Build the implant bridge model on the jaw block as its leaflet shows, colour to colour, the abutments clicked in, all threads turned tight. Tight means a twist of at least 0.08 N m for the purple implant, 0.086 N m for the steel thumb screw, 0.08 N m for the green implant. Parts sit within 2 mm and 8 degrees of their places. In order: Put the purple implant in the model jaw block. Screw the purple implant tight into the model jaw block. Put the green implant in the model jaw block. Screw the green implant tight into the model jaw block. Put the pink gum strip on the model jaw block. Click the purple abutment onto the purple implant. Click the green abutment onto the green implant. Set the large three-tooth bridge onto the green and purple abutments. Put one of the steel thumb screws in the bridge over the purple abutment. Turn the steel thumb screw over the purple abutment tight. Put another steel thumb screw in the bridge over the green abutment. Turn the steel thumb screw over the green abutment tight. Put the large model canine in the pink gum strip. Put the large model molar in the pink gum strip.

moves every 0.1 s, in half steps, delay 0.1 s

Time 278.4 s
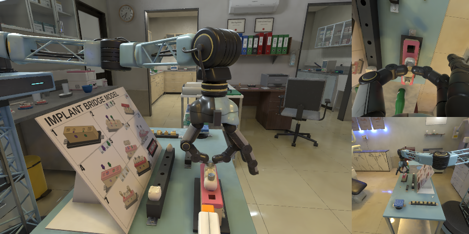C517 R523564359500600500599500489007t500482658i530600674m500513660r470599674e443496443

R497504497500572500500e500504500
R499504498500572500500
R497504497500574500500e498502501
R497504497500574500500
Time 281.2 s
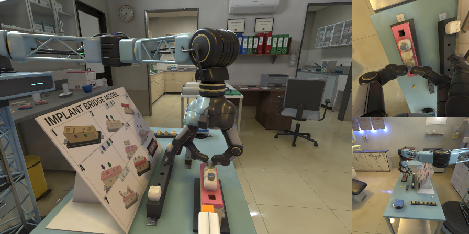C517 R522565359500600500408500540007t500482658i530602672m500513660r470602672e443492444

R500506500500498500500t500503499m500497499
R500506500500496500500t500501500m500499500
R500506500500492500500t500499500m500501500
R500506500500490500500
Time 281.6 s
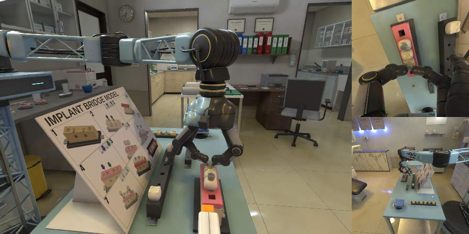C517 R522565359500600500408500539007t500482658i530602672m500513660r470602672e443492444

R500506500500482500500t500498500m500501500
R500504500498472501500t500498500m500502500
R499502498498452501500t500496500m500504500e500508500
R500502500500432500500t500495500m500505501
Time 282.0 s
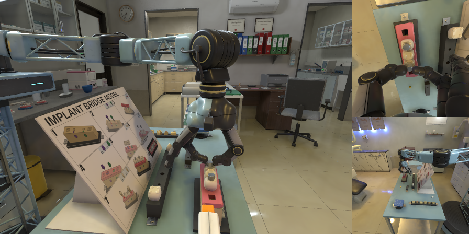C517 R522565359500600500404500527010t500481657i530602672m500514659r470602672e443492444

R499500498500424500500t500497500i500503499r500503499e500504500
R500498497500424500500t500500501i500512493r500512493
R502500499500424500500t500501500i500515491m500501500r500515490e500508497
R502500499500424500500i500515489r500515489
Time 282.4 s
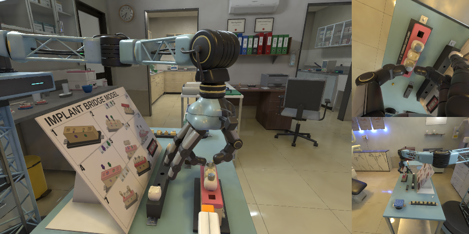C517 R522565359500600500404500474018t500477658i530607670m500519660r470607670e443492444

R500500500500426500500t500501500i500510492r500511492e500504500
R500498500500426500500r500507495
R500500500500424500500i500503497r500503497e500504500
R502498499500424500500i500503497r500501499
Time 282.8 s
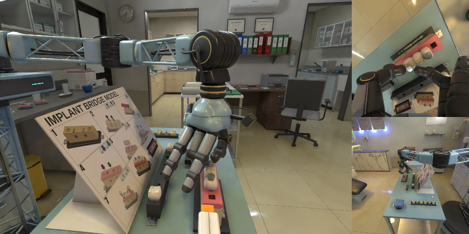C517 R522566359500600500433500426018t500478658i530619662m500519660r470623658e443493444

R502500499500424500500r500503497e500504497
R502498499500424500500i500507494
R500502500500426500500r500504496e502508496
R500500500500426500500i500508493
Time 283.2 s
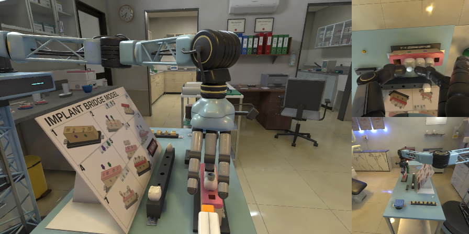C517 R522565358500600500484500401018t500478658i530618663m500519660r470622659e443494443

R500500500500424500500i500504496e498508501
R498500501500424500500r500503497
R498500501501424502500r500503497e500504497
R501500502501424502500
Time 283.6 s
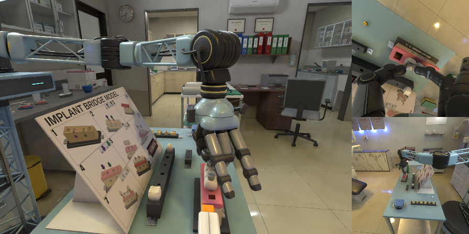C517 R522566358500600500540500408018t500478658i530624657m500519660r470622660e443495443

R500500500500426500500e498506501
R500500500500426500500r500503497
R500500500498424501500e498506501
R500500500500424500500
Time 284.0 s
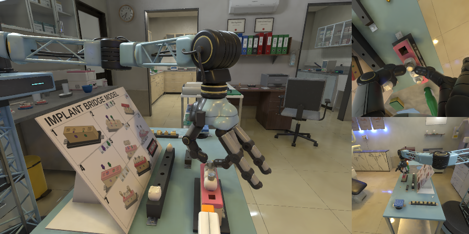C517 R522566359500600500583500445018t500478658i530625656m500519660r470621661e443495443

R498500501500424500500r500503497e500508500
R500498500500426500500
R500500500500426500500r500503497e498506501
R500500500500424500500r500503497
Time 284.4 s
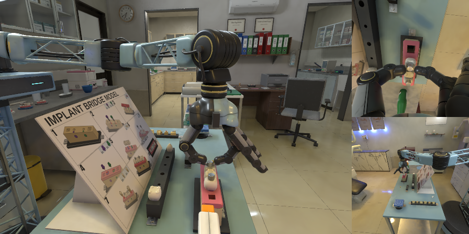C517 R522565359500600500600500499018t500478658i530625656m500519660r470619662e443496443

R498500501500424500500r500503497e500508500
R500498503500424500500r500503497
R498502501498424501500e500510500
R500500500500430500500
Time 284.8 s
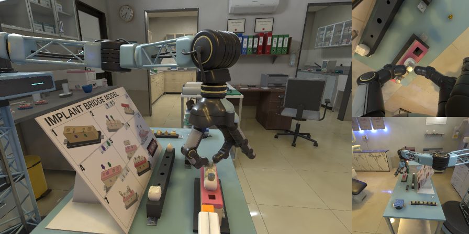C517 R522566359500600500585500553018t500478658i530625656m500519660r470617664e443497443

R499500498500458500500
R499498498500486500500
hold
Rr500506495
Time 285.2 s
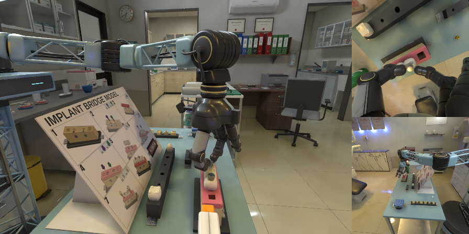C517 R522565359500600500562500578018t500478658i530625656m500519660r470616665e443498443

R500500500t500502500m500498500r500509492
R500500500500502500500t500505500m500495500
R500500500500506500500m500495500
R500500500500512500500t500504500m500495500e498506501
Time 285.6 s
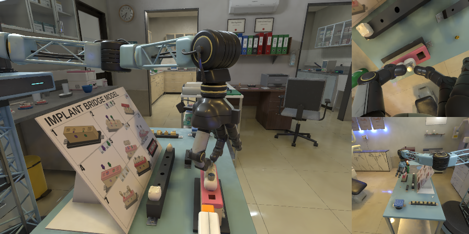C517 R522565359500600500563500578014t500480658i530625656m500517660r470619662e443498443

R500500500500522500500t500499500i500499501m500499500
R500500500500544500500t500501499i500496503m500496498r500503497
R502502499500562500500t500502498i500493506m500496497r500499501e502498496
R502502499500570500500t500503498i500492506m500495497r500497503
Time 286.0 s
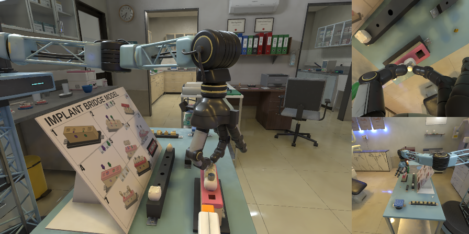C517 R522565359500600500576500565011t500481658i530624658m500515660r470620661e443497443

R499502498500572500500i500492506m500496498r500496503e500498500
R499500498500572500500i500492506r500496503
R499500498500570500500i500493505r500496503e500498500
R502500499502570499500i500493505r500496503
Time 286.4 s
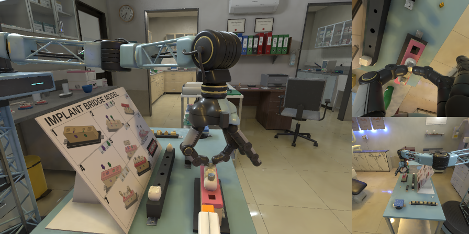C517 R522566359499600500599501517009t500482657i530614665m500514659r470615665e443497443

R500502500502572499500i500493505e500496500
R499502498499572498500i500493504
R499502498500570500500e498504501
R499500498500570500500
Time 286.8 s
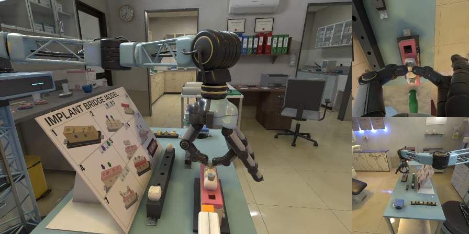C517 R523566359500600500593500464009t500482657i530605671m500514659r470611668e443495443

R500502497500572500500
R499502498500572500500e500498500
R499502498500572500500
R499502498500572500500e500500500
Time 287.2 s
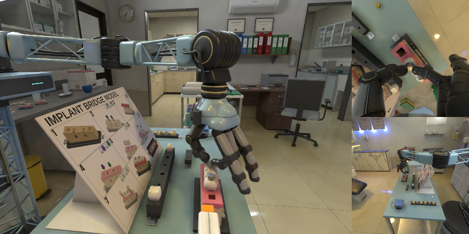C517 R522566359500600500561500421009t500482657i530603672m500514659r470611668e443495443

R499500498500570500500
R499502498500570500500e500500500
R499502498499572498500
R498500501499572498500e500500506
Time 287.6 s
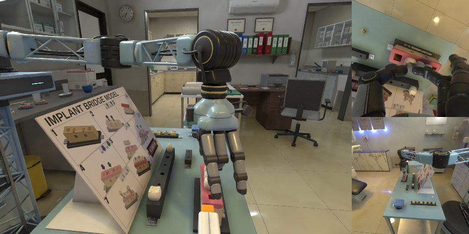C517 R522566359500600500512500401009t500482657i530603672m500514659r470611668e443494443

R498500501500570500500
R500502500500570500500e500498500
R499500498502572499500e498502501
R497500500500572500500
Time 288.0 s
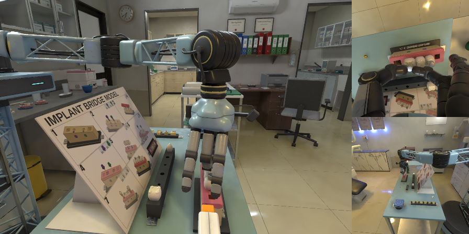C517 R522566359500600500459500409009t500482657i530603672m500514659r470611668e443493443

R500502500500572500500e500498500
R500502500500570500500
R498502501500570500500e498500504
R500502500500572500500
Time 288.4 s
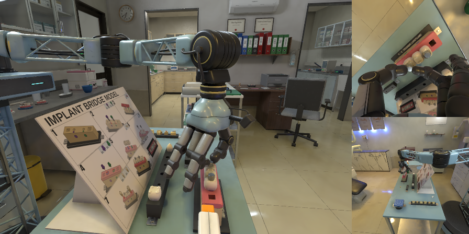C517 R522566359500600500418500443009t500482657i530603672m500514659r470611668e443493443

R500502500500572500500e500500500
R500502500500570500500
R498502501500570500500e498502504
R498502501500572500500
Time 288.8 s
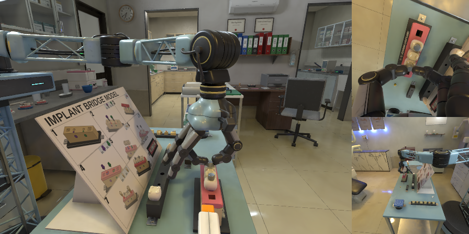C517 R522566359500600500400500493009t500482657i530603672m500514659r470611668e443492444

R500502500500566500500e500502500
R500502500500542500500
hold
hold
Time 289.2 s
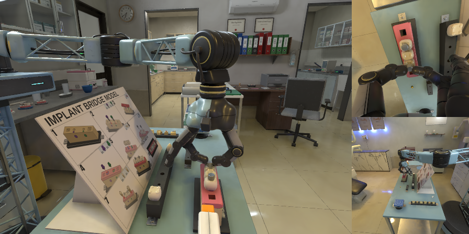C517 R522566359500600500407500537009t500482657i530603672m500514659r470611668e443492444

hold
R500500500500496500500t500501500m500498500
R499500498500494500500t500500501m500499500
R499500498500492500500t500499500m500501500
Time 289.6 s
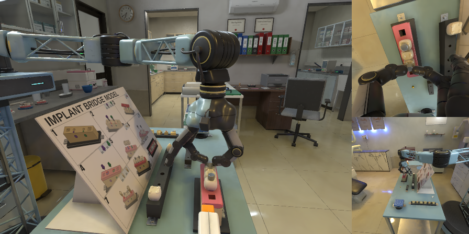C517 R522566359500600500407500537009t500481657i530603672m500514660r470611668e443492444

R500500500500490500500
R500502500500482500500t500498500m500502500
R500500500500472500500t500498500e500502500
R499500498500452500500t500497500m500503500
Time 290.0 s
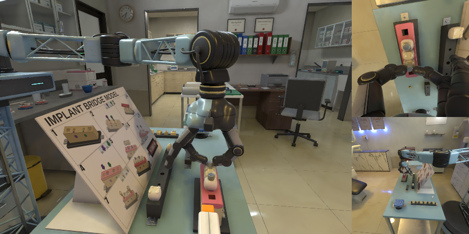C517 R522566359500600500404500527012t500480657i530603672m500515660r470611668e443492444

R499500498500434500500i500501499r500501499e502508496
R502498499500426500500t500499500i500509495m500503500r500506496
R502500499500426500500i500513492r500509493e500506497
R502500499500426500500i500514491r500510492
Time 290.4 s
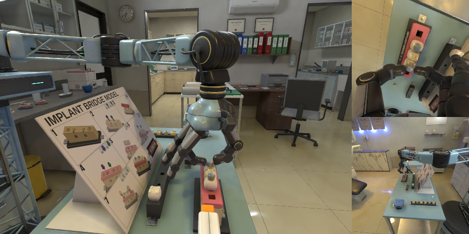C517 R522566359500600500402500478017t500478657i530608669m500518660r470614666e443493444

R499500498500424500500i500512491r500508494e500502500
R500498500500424500500i500509493r500505495
R500500500500424500500e498506501
R502498499500424500500t500501501i500503498r500503497
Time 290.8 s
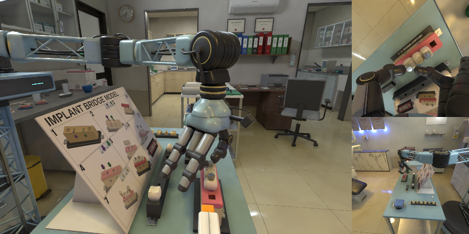C517 R522566359500600500429500429018t500478657i530623659m500519660r470622660e443493443

R502500499500426500500r500503497e500504497
R502498499500426500500r500503497
R500500500500426500500i500502498r500503497e500504500
R500500500500424500500i500502498r500503497
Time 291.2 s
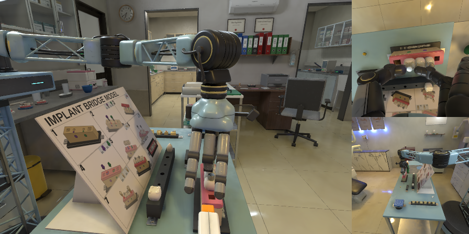C517 R522566358500600500479500402017t500479658i530623659m500519660r470619662e443493443

R500500500500424500500r500503497e500504500
R500498500500426500500r500503497e498506501
R500500500500426500500i500503497r500503497
R501500502500424500500e500504500
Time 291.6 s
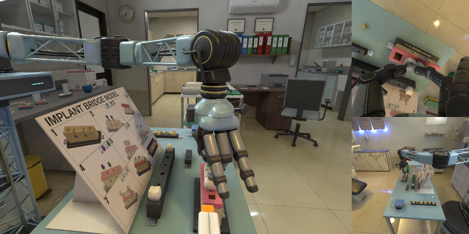C517 R522566358500600500535500406017t500479658i530623659m500519660r470617664e443494443

R500500500500424500500
R498502501500426500500e500508500
R500500500500426500500r500506495
R500500500498424501500e498506501
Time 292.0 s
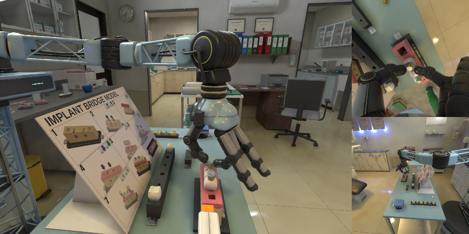C517 R522566359500600500580500440017t500479658i530623659m500519660r470615665e443495443

R501498502498424501500
R500500503501426502500r500505496e499510498
R498500501501426502500r500505496
R499502498500424500500r500505496e498508501
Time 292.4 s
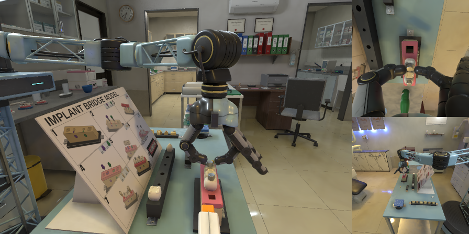C517 R523566359500600500600500493017t500479658i530623659m500519660r470620661e443496443

R500498500500424500500r500504496
R498500501500426500500e500506500
R500500500500426500500
R498500501500424500500e500508500
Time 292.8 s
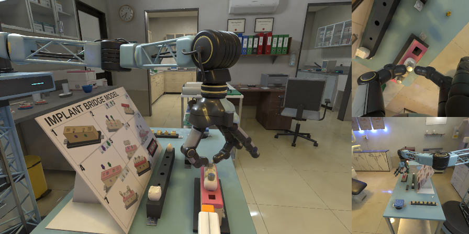C517 R522566359500600500588500548017t500479658i530623659m500519660r470624657e443497443

R498498501500430500500
R498500501500458500500
R500500500500486500500
hold
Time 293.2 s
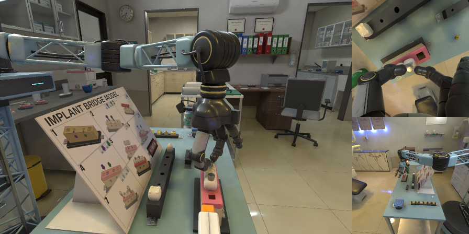C517 R522566359500600500562500579017t500479658i530623659m500519660r470625657e443498443

hold
R500498500500502500500t500504500i500502498m500497501
R500498500500504500500t500505500m500495501
R502498499500512500500t500505500m500495500
R502500499500524500500t500499500m500494500e500504497
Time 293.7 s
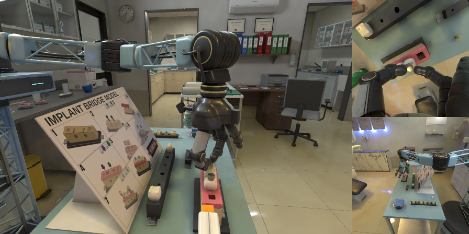C517 R522565359500600500563500578013t500481658i530622660m500517661r470625657e443498443

R500500500500544500500t500500499m500498499
R500502500500562500500t500502497i500500499m500496497r500495504e500500500
R499502498500570500500t500503498i500497503r500493506
R500502497500572500500t500504498i500495504m500496498r500492506e500494500
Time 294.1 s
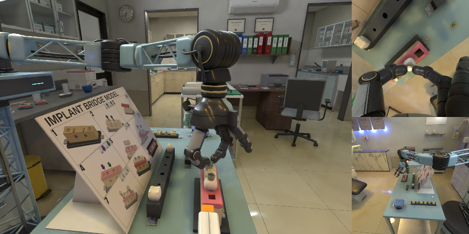C517 R523565359500600500584500555010t500481658i530621661m500514660r470623658e443497443

R502500499500572500500t500503499i500496503r500492506e502498496
R499500498500572500500i500496503r500492506
R499502498500570500500i500495503r500493505e500496500
R499500498500570500500i500496503r500492505
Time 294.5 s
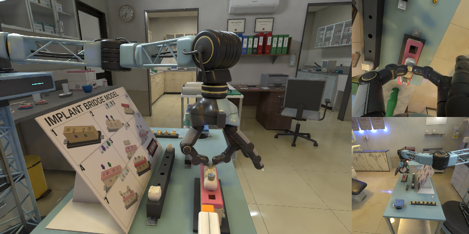C517 R523566359500600500600500504009t500482657i530615665m500514660r470613666e443496443

R500500497500572500500i500496503r500492505e498496501
R500502497499572498500i500495503
R499502498499572498500i500498501e500502503
R499500498502572499500
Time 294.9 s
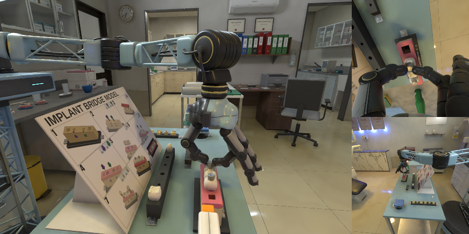C517 R523566359500600500588500452009t500482657i530609669m500514660r470604671e443495443

R499502498502570499500i500498501e500500500
R499502498500570500500
R499502498500572500500e500498500
R499502498500572500500i500497502r500499500
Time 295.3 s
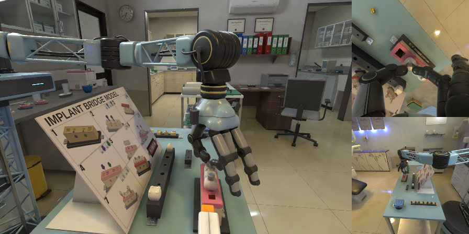C517 R522566359500600500551500414009t500482657i530607670m500514660r470603672e443495443

R499500498500572500500e498502501
R499502498500570500500
R499502498500570500500e498502501
R497502500500572500500
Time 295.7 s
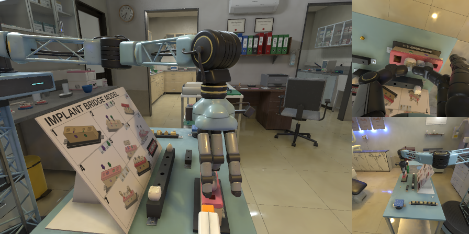C517 R522566359500600500499500400009t500482657i530604672m500514660r470602672e443494443

R500502500500572500500e500498500
R500502500502572499500
R497502500499572498500e500500506
R497500500499570498500
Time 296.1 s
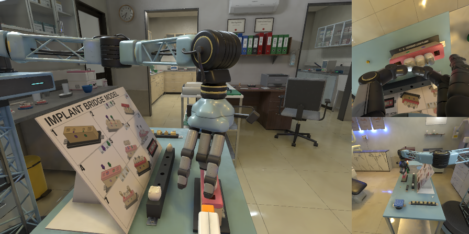C517 R522566359500600500447500415009t500482657i530604672m500514660r470602672e443493443

R500502500500570500500e500500500
R500502500500572500500
R498502501500572500500e502504499
R498502501500570500500
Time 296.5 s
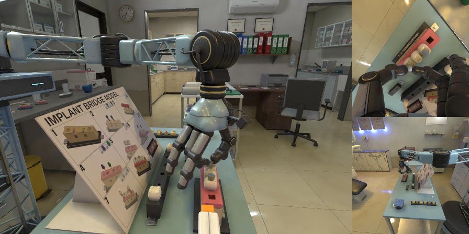C517 R522566359500600500411500454009t500482657i530604672m500514660r470602672e443492444

R500502500500570500500e500500500
R500502500500572500500
R500502500500572500500e500500500
R500502500500566500500
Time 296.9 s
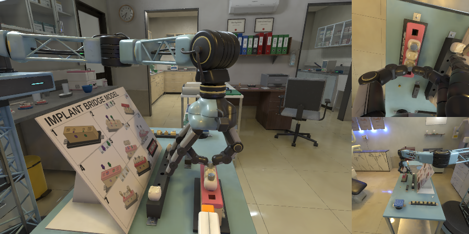C517 R522566359500600500400500507009t500482657i530604672m500514660r470602672e443492444

R500502500500542500500
hold
hold
hold
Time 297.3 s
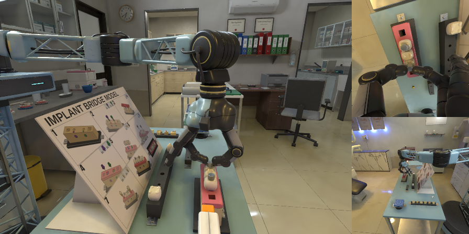C517 R522566359500600500408500538009t500482657i530604672m500514660r470602672e443492444

R500500500500500500500
hold
hold
hold
R500500500500500500500
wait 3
R499500498500496500500t500502500m500497499
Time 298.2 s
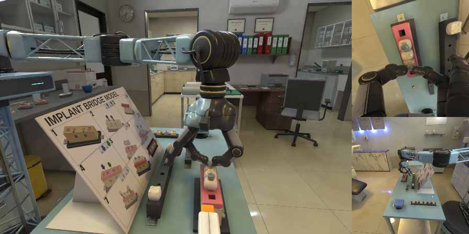C517 R522566359500600500408500539009t500482657i530604672m500514660r470602672e443491444

R499500498500494500500t500501500m500499500
R499500498500492500500t500499500m500501500
R499502498500490500500
R500502500500482500500t500499500m500501500
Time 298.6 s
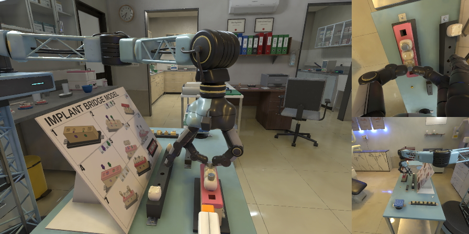C517 R522565359500600500406500534010t500481658i530604672m500514660r470602672e443491444

R500500500500472500500t500498500m500502500
R500500500500454500500t500496500m500504500e500504500
R499500498500436500500t500496500m500503500
R500500497500426500500t500498500i500507496m500503500r500507496e502504496
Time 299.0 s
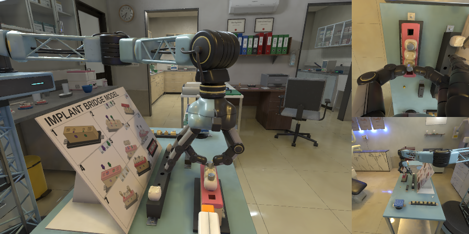C517 R522566359500600500400500507015t500479658i530604672m500517660r470602672e443491444

R502498499500424500500t500501500i500514491r500513492
R500500500500424500500t500501500i500513491r500514491e500506500
R500500500500424500500i500509493r500512492
R500500500500424500500i500506494r500509493e500504500
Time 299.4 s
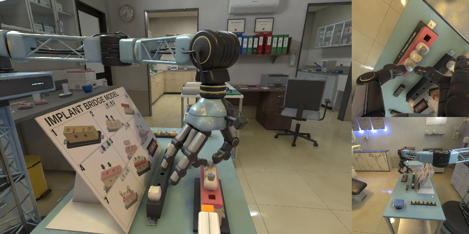C517 R522566359500600500412500452018t500478657i530617664m500519660r470616664e443492444

R502500499500426500500i500506494r500507495
R500500500500426500500i500506495e502506496
R500498500501424502500
R500500500500424500500r500501499e500502500
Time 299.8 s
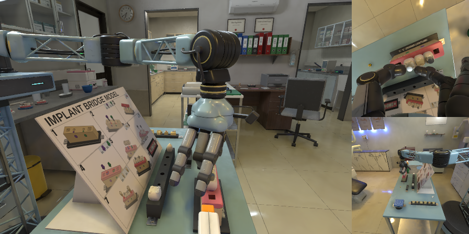C517 R522565359500600500452500412018t500478657i530625657m500519660r470624658e443492443

R502502499500426500500
R500500500500426500500e498508501
R500498500500424500500
R500502500500424500500e498506501
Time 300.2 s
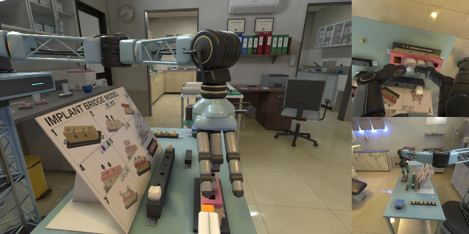C517 R522566358500600500507500400018t500478657i530625657m500519660r470624657e443493443

R503498500500426500500
R500500500500426500500e500500500
R500498500500424500500
R500500500498424501500e498508501
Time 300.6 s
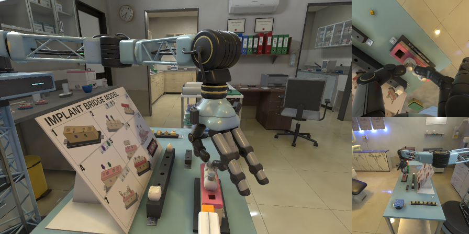C517 R522566359500600500560500420018t500478657i530625657m500519660r470624657e443493443

R500500500498426501500
R498502501500426500500e502506499
R500498500500426500500
R500498500500424500500e500502500
